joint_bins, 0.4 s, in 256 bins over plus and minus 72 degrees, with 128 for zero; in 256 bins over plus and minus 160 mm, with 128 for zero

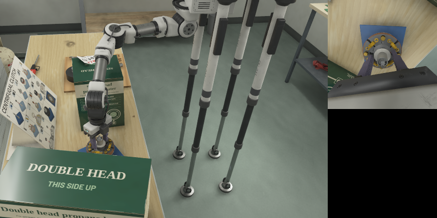R joints -16 92 -106 69 -82 76 128, 651 472 101, 0 -1 -100, -70 -71 0, 52. Torso joints 677. Base. Camera 556 1378 1035, -14 -76 -64, -99 13 6

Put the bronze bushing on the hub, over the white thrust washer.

128 129 129 129 129 129 128 138 128 128 128 128
